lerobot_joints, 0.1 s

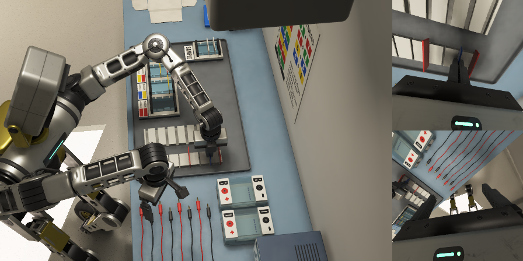R joints 137 1 -126 50 -35 100 -142, 490 -45 332, 0 0 -100, 0 -100 0, 110. L joints -61 135 44 88 -68 68 -29, 490 307 46, 0 0 -100, 86 52 0, 2. Torso joints 331. Base. Camera 834 -560 1559, -23 51 -83, 91 42 0
{"right_j1.pos": 136.9, "right_j2.pos": 0.7, "right_j3.pos": -125.7, "right_j4.pos": 49.6, "right_j5.pos": -34.7, "right_j6.pos": 100.0, "right_j7.pos": -141.7, "right_grip.pos": 100, "left_j1.pos": -61.1, "left_j2.pos": 134.5, "left_j3.pos": 43.7, "left_j4.pos": 88.2, "left_j5.pos": -67.7, "left_j6.pos": 67.6, "left_j7.pos": -28.9, "left_grip.pos": 2, "t1.pos": 331.2, "forward.pos": 0.0, "left.pos": 0.0, "turn_left.pos": 0.0}

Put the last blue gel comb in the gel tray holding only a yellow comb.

{"right_j1.pos": 136.9, "right_j2.pos": 0.8, "right_j3.pos": -125.6, "right_j4.pos": 49.7, "right_j5.pos": -34.7, "right_j6.pos": 100.0, "right_j7.pos": -141.6, "right_grip.pos": 100, "left_j1.pos": -57.2, "left_j2.pos": 133.2, "left_j3.pos": 43.6, "left_j4.pos": 89.3, "left_j5.pos": -66.7, "left_j6.pos": 70.7, "left_j7.pos": -29.4, "left_grip.pos": 0, "t1.pos": 331.3, "forward.pos": 0.0, "left.pos": 0.0, "turn_left.pos": 0.0}
